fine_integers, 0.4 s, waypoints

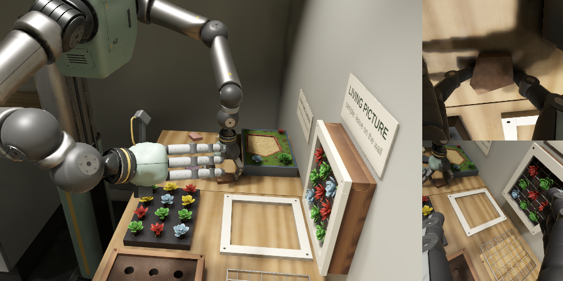R 464 -472 355, 56 74 -37, 81 -41 42, 126, tips 0 -75 145, 23 74 147, 0 74 147, -23 74 147. L 491 -38 22, -1 1 -100, 99 -14 -1, 50, tips 0 36 145, 23 -91 139, 0 -32 146, -23 -91 139. Base. Camera 600 -1016 721, -14 86 -49, 98 17 1
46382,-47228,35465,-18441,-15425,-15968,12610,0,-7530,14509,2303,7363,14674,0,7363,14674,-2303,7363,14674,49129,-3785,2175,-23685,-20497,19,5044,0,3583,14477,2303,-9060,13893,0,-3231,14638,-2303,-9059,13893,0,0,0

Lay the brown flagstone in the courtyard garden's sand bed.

46356,-47186,35495,-18434,-15446,-15976,12610,0,-7528,14510,2303,7360,14675,0,7360,14675,-2303,7360,14675,50278,-1835,7720,-22456,-21829,4,3542,0,3018,14391,2303,-9294,13744,0,-2424,14467,-2303,-9293,13744,-57,38,1
